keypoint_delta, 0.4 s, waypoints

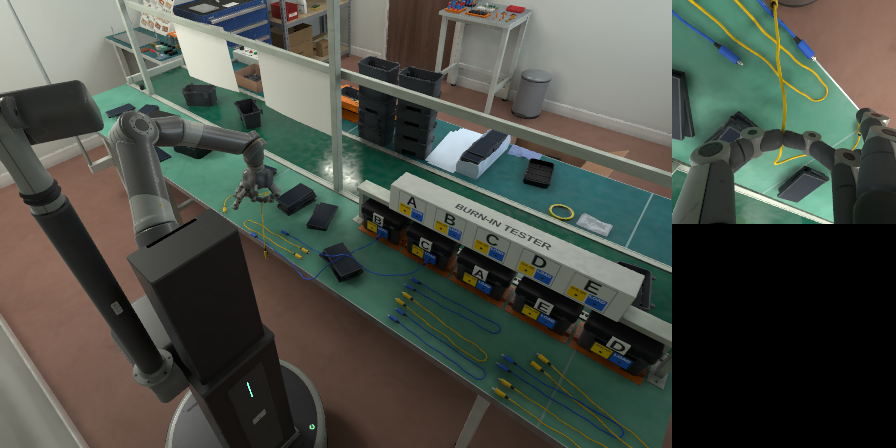R -313 1022 1256, -3 99 14, -100 -3 3, 0, tips 0 -13 158, 30 102 173, 0 7 161, -30 109 169. Base. Camera 1868, -2 68 74, 100 3 0

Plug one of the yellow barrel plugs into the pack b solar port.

R499434503495501499495501495t500506497i500494502m500491495r500492504 B500500500
